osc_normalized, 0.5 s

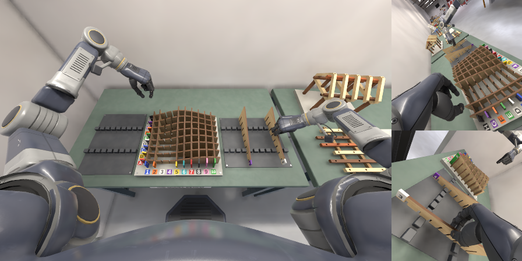R 470 -436 69, 20 0 -98, 0 100 0, 1, tips 15 39 124, 24 54 125, 6 54 126, -9 40 58, -21 39 53. L 558 224 250, -5 0 -100, 0 100 0, 9, tips 15 -30 124, 15 -64 125, 6 -44 74, -10 -40 66, -22 -39 59. Base. Head 0 57. Camera 105 -1 665, 54 0 -84, 0 -100 0

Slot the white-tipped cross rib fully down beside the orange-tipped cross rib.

[-0.001, 0.010, 0.658, 0.084, -0.071, -0.001, 1.00, 0.000, 0.000, 0.000, 0.000, 0.000, 0.000, 0.000, 0.000, 0.000, 0.000, 0.006, -0.006, -0.005, 0.012, -0.010, 0.000, 0.000, 0.000, 0.000, 0.000, 0.000, 0.81, 0.000, 0.000, 0.000, 0.000, 0.000, 0.000, 0.000, 0.000, 0.000, 0.000, 0.000, 0.000, 0.000, 0.000, 0.000, 0.000, 0.000, 0.000, 0.000, 0.000]
